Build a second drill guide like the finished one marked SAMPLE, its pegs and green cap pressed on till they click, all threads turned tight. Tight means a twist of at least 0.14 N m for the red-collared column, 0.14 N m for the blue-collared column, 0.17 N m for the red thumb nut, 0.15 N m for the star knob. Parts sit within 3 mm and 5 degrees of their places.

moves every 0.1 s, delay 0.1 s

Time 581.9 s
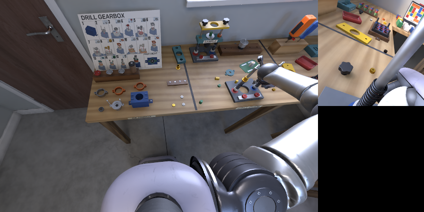C563 R635638356503592538599504484023t513515605i513564606m505537562r492534555e598563276 E494563

R498472477
R495464470
R488465469500498500500
R477470473500497500500
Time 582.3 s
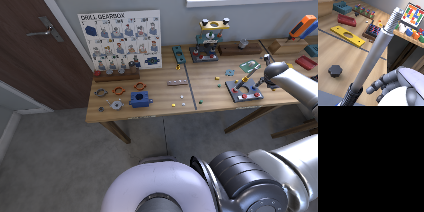C563 R635629349503592538599504484023t513515605i513564606m505537562r492534555e603565266 E494563

R461477480500494500500e506533465
R444483485501492499500e502524475
R432489490501490499500e501512484
R425494494501488499500e500504496
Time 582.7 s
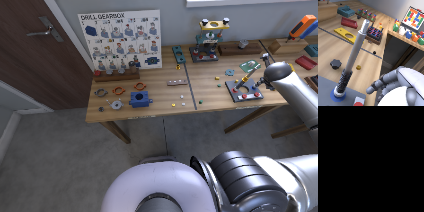C563 R622623343500592539600504491023t513515605i513564606m505537562r492534555e606576253 E494563

R422497501500486499500
R422500509500484499500
R423501518500484500500
R425501526500483500500
